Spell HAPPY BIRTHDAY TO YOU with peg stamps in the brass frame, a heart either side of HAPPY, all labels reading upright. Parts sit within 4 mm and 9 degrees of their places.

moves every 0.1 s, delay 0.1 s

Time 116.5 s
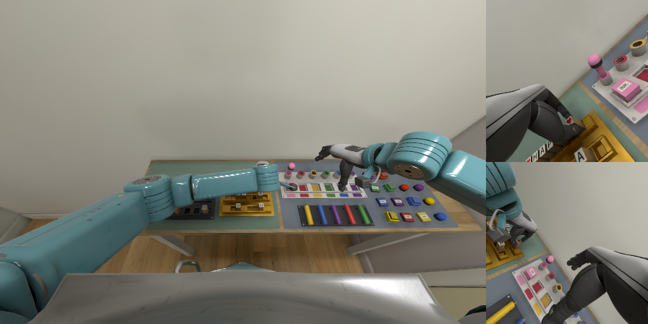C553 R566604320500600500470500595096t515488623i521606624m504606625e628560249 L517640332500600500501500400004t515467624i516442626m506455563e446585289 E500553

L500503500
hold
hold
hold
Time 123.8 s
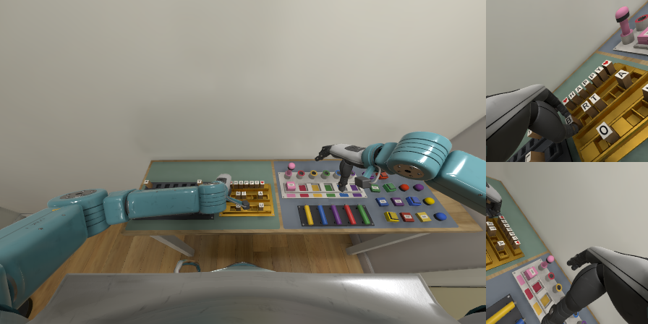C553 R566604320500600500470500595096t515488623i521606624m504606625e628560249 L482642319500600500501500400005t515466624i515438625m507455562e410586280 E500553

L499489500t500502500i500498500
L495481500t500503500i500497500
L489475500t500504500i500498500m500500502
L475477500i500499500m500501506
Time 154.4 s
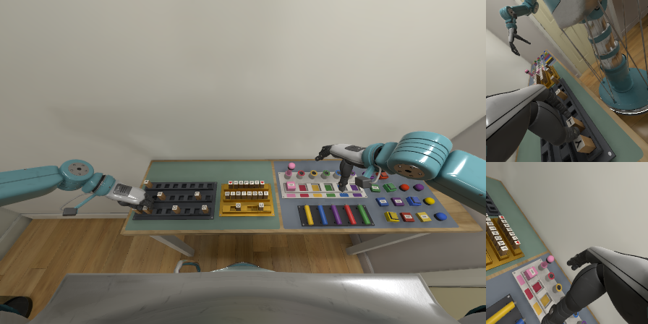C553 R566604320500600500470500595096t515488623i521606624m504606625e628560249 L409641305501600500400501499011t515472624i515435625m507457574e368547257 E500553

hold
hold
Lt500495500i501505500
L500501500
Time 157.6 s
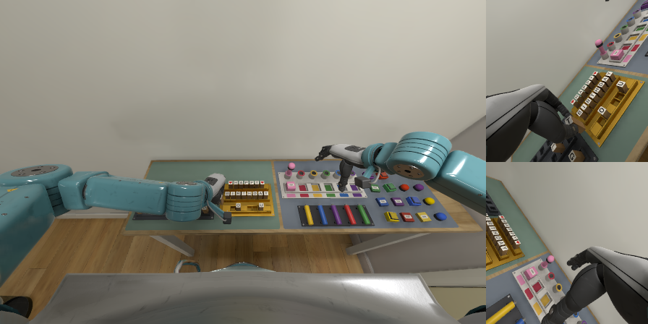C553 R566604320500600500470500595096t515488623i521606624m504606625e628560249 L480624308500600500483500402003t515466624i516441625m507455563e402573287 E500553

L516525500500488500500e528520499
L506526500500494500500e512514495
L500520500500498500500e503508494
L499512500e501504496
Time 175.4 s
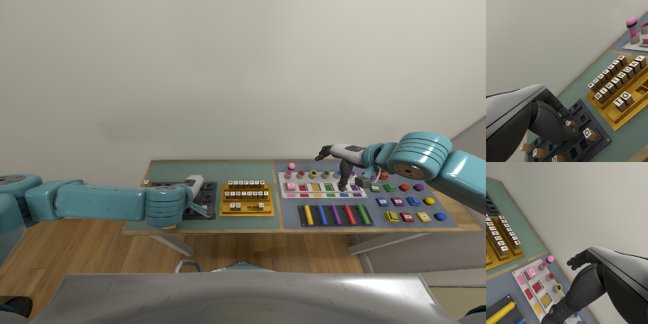C553 R566604320500600500470500595096t515488623i521606624m504606625e628560248 L461624307500600500501500400010t515471625i516437628m507457574e387569277 E500553

L456509498e467477466
L462513498t500499500
L468517498
L478520499
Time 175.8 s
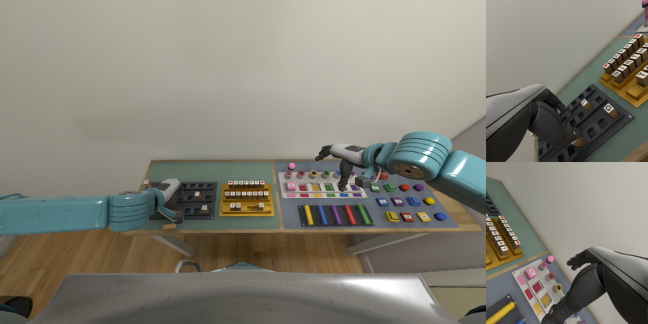C553 R566604320500600501470500595096t515488623i521606624m504606625e628560249 L442629306500600500501500400013t515473624i515433626m507457574e374560263 E500553

L488522500
L495521500
L498518500
L500513500
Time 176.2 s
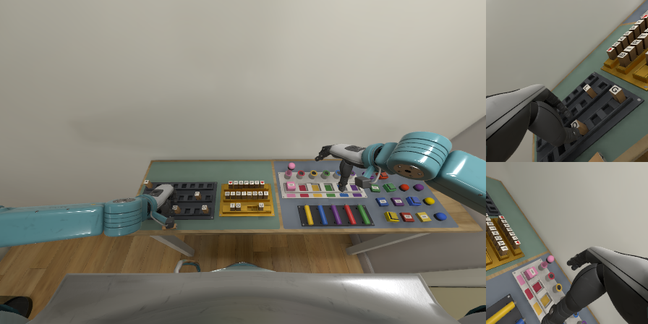C553 R566604320500600500470500595096t515488623i521606624m504606625e628560249 L436637305500600500501500400013t515472624i515433626m507457574e372560259 E500553

L500509500
L500505500
hold
hold
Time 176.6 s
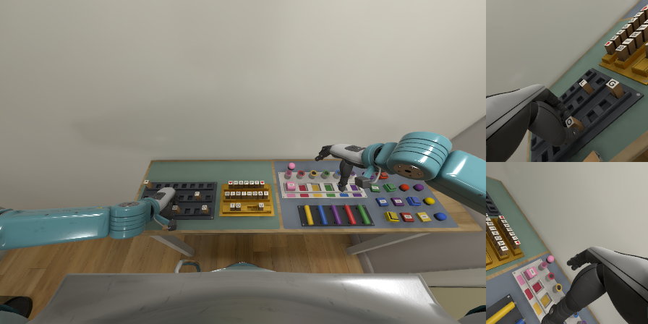C553 R566604320500600500470500595096t515488623i521606624m504606625e628560249 L436642305500600500501500400013t515472624i515433626m507457574e372562259 E500553

hold
L501501500t501495500i500506500
hold
L500500500t500495500i500506500
L499498500t500496500i501506500
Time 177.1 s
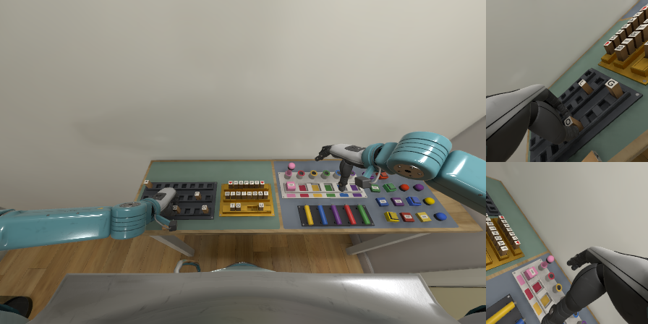C553 R566604320500600500470500595096t515488623i521606624m504606625e628560249 L436642305500600500501500400006t515469624i515438626m507457574e373563259 E500553

L500493500t500496500i501506500
L500487500t500497499i500505498
L500477500t501492497i501509496m500500498
L501467500t501487495i502513494m500500497
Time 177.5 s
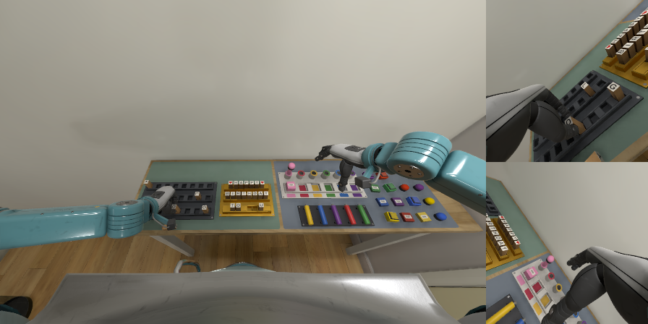C553 R566604320500600500470500595096t515488623i521606624m504606625e628560249 L436638305500600500501500400004t515468625i516441626m507457574e372561259 E500553

L512464501t501486495i502513495e500490508
L525468501m500500497e509499521
L540479502m500500497e523513535
L550490502t502488496m500500497e535524543
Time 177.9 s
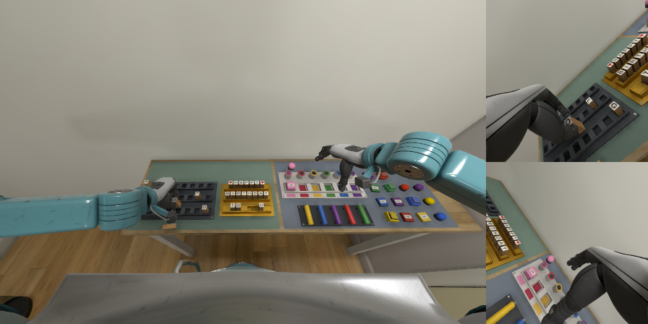C553 R566604320500600500470500595096t515488623i521606624m504606625e628560249 L443624306500600500501500400003t515467624i516441625m507457571e372558262 E500553

L555497502m500500497e546528545
L557499502e552527542
L557500502t501487496m500500497e556525536
L557500502e558522530
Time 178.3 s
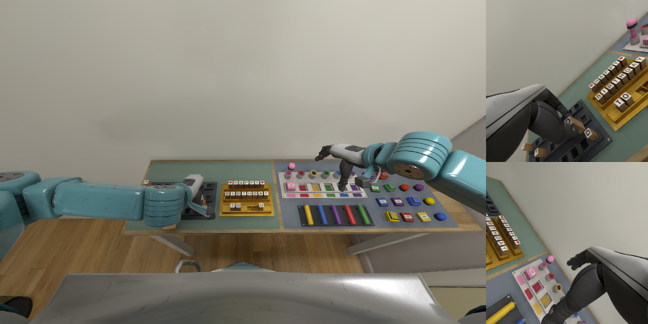C553 R566604320500600500470500595096t515488623i521606624m504606625e628560249 L466623306500600500501500400003t515467624i516441625m507456568e390568280 E500553

L558500502m500500497e560518525
L558500501e560514520
L557501501e559512514
L554504501m500499498e556510508
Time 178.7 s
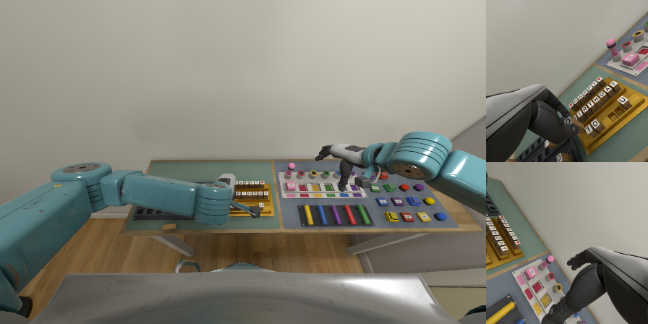C553 R566604320500600500470500595096t515488623i521606624m504606625e628560249 L490623307500600500501500400003t515467624i516441625m507456565e414576291 E500553

L548511501e548509502
L539519501e538509498
L523526501e522510494
L508527501e507509493
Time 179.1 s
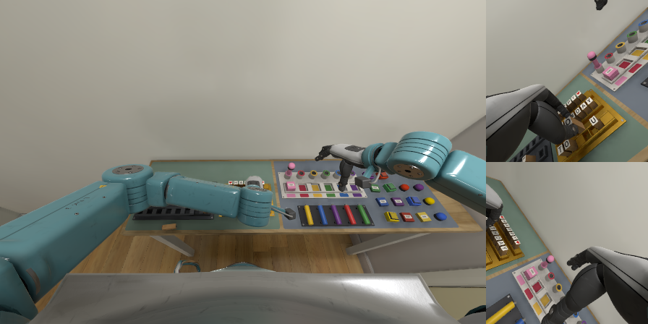C553 R565604320500600500470500595096t515488623i521606624m504606625e628560249 L508629308500600500501500400004t515467624i516441625m507455563e435580293 E500553

L500521500
L499512500
L499505500
hold
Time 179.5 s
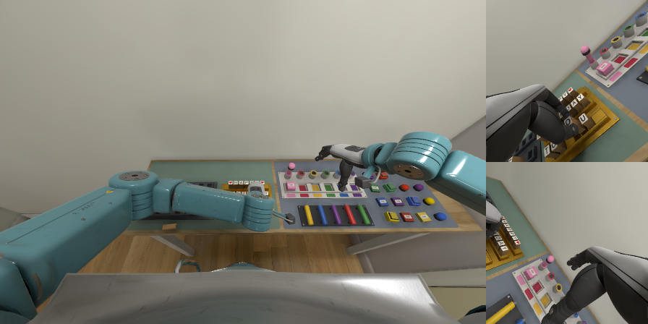C553 R566604320500600500470500595096t515488623i521606624m504606625e628560249 L509636308500600500501500400004t515467624i516441625m507455563e437583290 E500553

hold
L500500500
hold
L500502500
L501504501
L501507501
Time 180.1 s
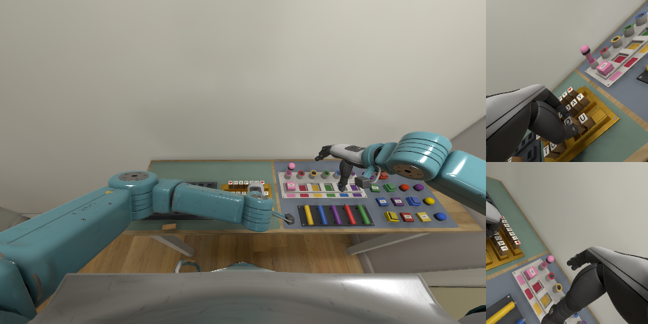C553 R566604320500600500470500595096t515488623i521606624m504606625e628560249 L509637308500600500501500400004t515467624i516441625m507455563e436583290 E500553

L501509500
L500510500
L500509500
L500507500
